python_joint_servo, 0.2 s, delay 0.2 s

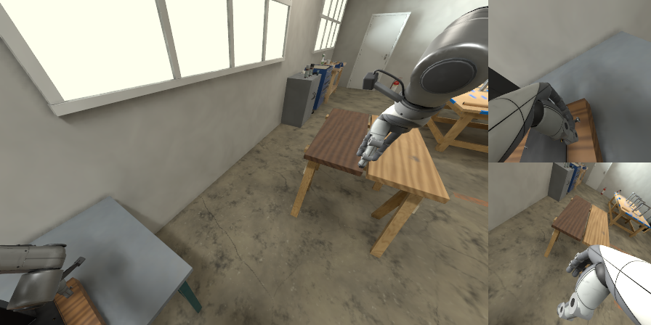R joints 77 91 -46 118 -91 101 -91, 476 -326 1241, -8 22 -97, 74 -64 -21, 62, tips 12 12 134, 25 90 135, 6 90 135, -11 91 131. L joints 62 87 -122 104 -151 52 -32, 341 627 768, 0 0 -100, -29 -96 -1, 0, tips 19 -44 122, 19 -58 124, 7 -49 68, -11 -46 60. Torso joints 777. Base. Head -2 37. Camera 141 -2 1489, 79 -3 -61, -4 -100 0
right.servo_j([1.350, 1.591, -0.802, 2.062, -1.581, 1.761, -1.596])
right.gripper.move(0.062)
right.move_thumb(0.012, 0.012, 0.134)
right.move_index(0.025, 0.090, 0.135)
right.move_middle(0.006, 0.090, 0.135)
right.move_ring(-0.011, 0.091, 0.131)
left.servo_j([1.074, 1.514, -2.129, 1.821, -2.633, 0.901, -0.557])
left.gripper.move(0.000)
left.move_thumb(0.019, -0.044, 0.122)
left.move_index(0.019, -0.058, 0.124)
left.move_middle(0.007, -0.049, 0.068)
left.move_ring(-0.011, -0.046, 0.060)
torso.move(0.777)
base.move(0.000, 0.000, 0.000)
head.move(-0.036, 0.652)

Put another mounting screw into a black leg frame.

right.servo_j([1.238, 1.445, -0.833, 1.983, -1.538, 1.608, -1.447])
right.move_index(0.025, 0.091, 0.135)
right.move_ring(-0.011, 0.090, 0.131)
left.servo_j([1.168, 1.545, -2.116, 1.866, -2.550, 0.933, -0.674])
left.gripper.move(0.001)
left.move_thumb(0.019, -0.050, 0.120)
left.move_index(0.020, -0.051, 0.120)
left.move_middle(0.007, -0.048, 0.068)
left.move_ring(-0.012, -0.047, 0.060)
